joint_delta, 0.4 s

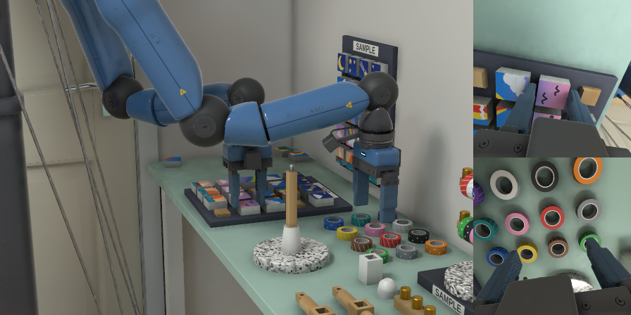R joints 17 23 82 0 -105 -17, 549 -362 77, 0 0 -100, 0 -100 0, 94. L joints -49 16 86 0 -102 -43, 378 -126 41, 0 0 -100, -100 3 0, 46. Torso joints 709. Base. Camera -149 -1628 568, 31 91 -26, 95 -32 -1

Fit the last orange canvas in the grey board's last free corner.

R499500500500500501500 L560486581506439536500 B500500500
